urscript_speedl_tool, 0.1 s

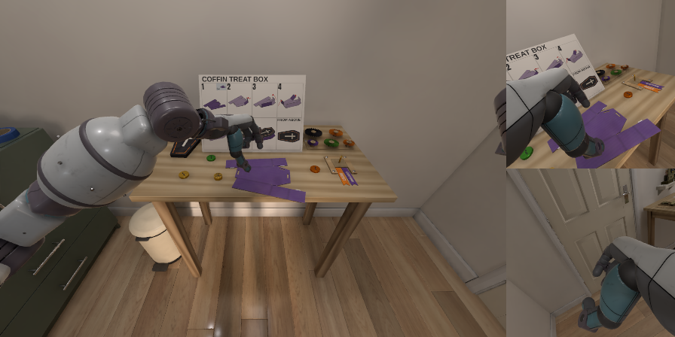R 547 210 271, 47 63 61, 79 0 -61, 29, tips 24 24 135, 25 91 135, 8 54 93. L 0 310 431, 40 92 5, -40 22 -89, 46, tips 20 -13 153, 22 -103 153, 8 -55 93. Base. Head 0 40. Camera 444, 0 64 77, 100 0 0

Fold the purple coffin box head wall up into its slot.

speedl(in_tool([0.000, 0.000, 0.000, 0.00, 0.00, 0.00]), a=5) # right
rq_move(201) # right
set_thumb([0.008, 0.007, -0.022]) # right
set_index([0.000, 0.013, 0.000]) # right
set_middle([0.000, 0.000, 0.000]) # right
speedl(in_tool([-0.038, -0.043, 0.026, -0.10, -0.33, 0.61]), a=5) # left
rq_move(156) # left
set_thumb([0.000, 0.000, 0.000]) # left
set_index([0.000, 0.000, 0.000]) # left
set_middle([0.000, 0.000, 0.000]) # left
set_base([0.000, 0.000, 0.00])
set_head([0.00, 0.00])
